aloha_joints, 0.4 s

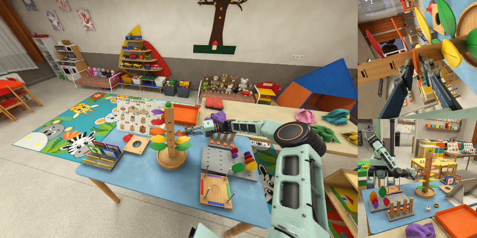R joints 4 72 40 75 40 70 -39, 451 423 250, -51 84 -21, 14 -16 -98, 20. Torso joints 388. Base. Camera -8 180 794, 65 40 -64, 52 -85 0
[0.075, 1.252, 0.690, 1.308, 0.695, 1.218, -0.685, 0.14, 0.388, 0.000, 0.000, 0.000]

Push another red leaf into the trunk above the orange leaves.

[0.119, 1.246, 0.667, 1.245, 0.659, 1.320, -0.665, 0.14, 0.388, 0.000, 0.000, 0.000]
